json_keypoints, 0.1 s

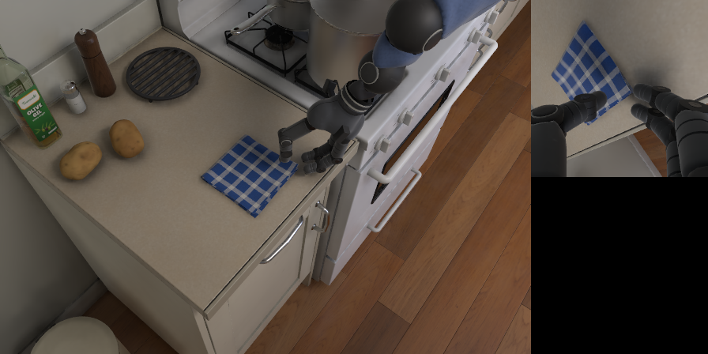R 818 -32 956, 35 33 -88, -62 -62 -48, 33, tips 0 -28 176, 15 27 178, -15 27 178. Camera 498 474 1768, 35 -44 -83, -78 -63 0
{"arm": {"points": [776.8, -71.8, 1061.4, 834.8, -15.2, 969.0, 801.9, -48.4, 943.4], "thumb": [0.0, -28.5, 176.4], "index": [15.2, 27.2, 177.9], "middle": [-15.2, 27.5, 178.4]}}

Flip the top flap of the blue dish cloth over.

{"arm": {"points": [777.4, -72.4, 1049.4, 834.9, -15.8, 956.7, 801.9, -49.2, 931.2], "thumb": [0.0, -28.7, 176.2], "index": [15.2, 27.1, 177.7], "middle": [-15.2, 27.2, 178.3]}}
